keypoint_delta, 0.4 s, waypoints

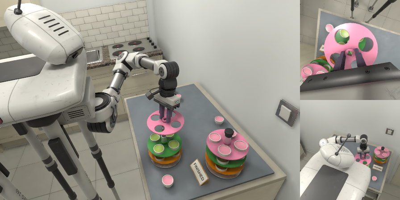R 6 551 627, -14 98 -12, -68 0 73, 29. Base. Camera 808, -7 58 81, 99 11 0

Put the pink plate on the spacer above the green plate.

R485505487481499521520500478 B500500500
